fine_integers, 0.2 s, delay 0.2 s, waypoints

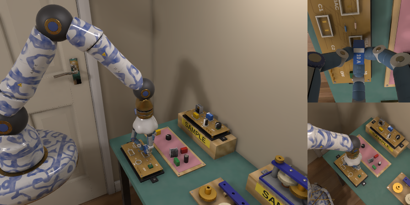R 493 21 59, 0 0 -100, 96 -29 0, 13, tips 0 -15 145, 12 8 145, -12 7 145. Base. Camera 412 -693 658, 14 86 -49, 99 -17 -2
49295,2051,5945,25218,18711,23,1267,0,-1476,14537,1232,771,14547,-1180,699,14537,0,0,0

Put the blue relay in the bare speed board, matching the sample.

48973,1766,5626,24558,19632,-117,1289,0,780,13155,-1554,-922,12342,1571,-902,12360,-16,4,1
